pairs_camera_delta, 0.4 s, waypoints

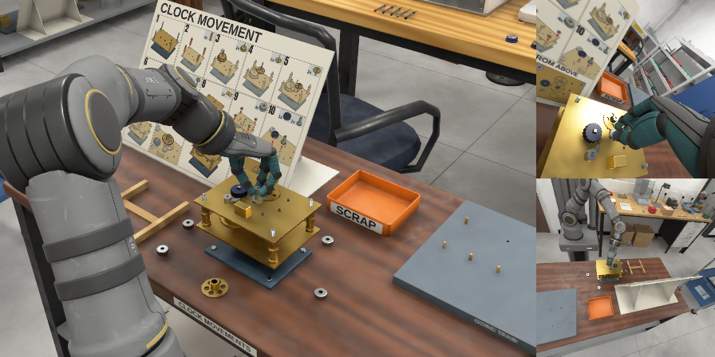R -19 15 975, 7 81 58, 96 -21 19, 0, tips 13 33 104, 20 45 106, 6 46 105. Base. Camera 702, -1 -82 -57

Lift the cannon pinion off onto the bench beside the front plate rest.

position x=-4 y=-35 z=-18 grip=-1 thumb thumb_x=+0 thumb_y=+3 thumb_z=-1 index index_x=-1 index_y=-1 index_z=-1 middle middle_x=+0 middle_y=-1 middle_z=-1 | base forward=+0 left=+0 turn_left=+0.0
